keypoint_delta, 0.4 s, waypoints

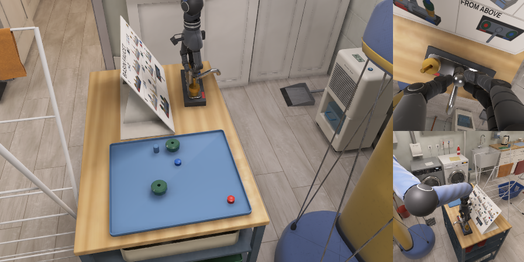R -15 737 1136, 0 100 0, -39 0 92, 22, tips 0 -23 176, 15 21 178, -15 22 178. Camera 837, 0 69 73, 100 0 0

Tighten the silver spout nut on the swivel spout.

R499500499477500517522500484t500521491i500485494m500483493
